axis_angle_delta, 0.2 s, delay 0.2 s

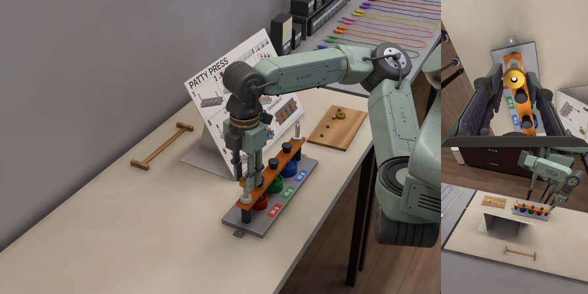R 584 11 1010, 0 0 -100, 98 -22 0, 34. Base. Camera 109 853 1756, 44 -70 -56, -86 -51 -4

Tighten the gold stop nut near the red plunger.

position: -0.1 0.0 0.0; rotation: 0.00 0.00 1.00 15.1; gripper: 3.6
base: 0.0 0.0 0.0
